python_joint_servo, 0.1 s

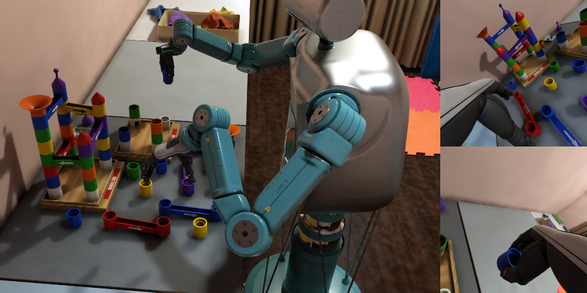R joints 54 42 -27 98 18 -113 72, 558 -411 930, 0 0 -100, 50 -87 0, 31, tips 15 22 124, 21 69 125, 4 68 125. L joints 46 33 -38 133 26 -108 52, 462 167 916, 0 0 -100, -100 0 0, 96, tips 15 12 123, 21 -106 124, 4 -106 125. Torso joints 255. Base. Camera 302 1092 1663, 3 -82 -57, -100 -6 4
right.servo_j([0.949, 0.730, -0.471, 1.719, 0.306, -1.966, 1.251])
right.gripper.move(0.031)
right.move_thumb(0.015, 0.022, 0.124)
right.move_index(0.021, 0.069, 0.125)
right.move_middle(0.004, 0.068, 0.125)
left.servo_j([0.798, 0.572, -0.662, 2.321, 0.453, -1.893, 0.908])
left.gripper.move(0.096)
left.move_thumb(0.015, 0.012, 0.123)
left.move_index(0.021, -0.106, 0.124)
left.move_middle(0.004, -0.106, 0.125)
torso.move(0.255)
base.move(0.000, 0.000, 0.000)

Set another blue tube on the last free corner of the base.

right.servo_j([0.940, 0.704, -0.489, 1.720, 0.285, -1.967, 1.273])
right.gripper.move(0.016)
right.move_thumb(0.017, 0.037, 0.121)
right.move_index(0.020, 0.058, 0.123)
right.move_middle(0.004, 0.065, 0.124)
left.servo_j([0.797, 0.573, -0.661, 2.320, 0.454, -1.892, 0.908])
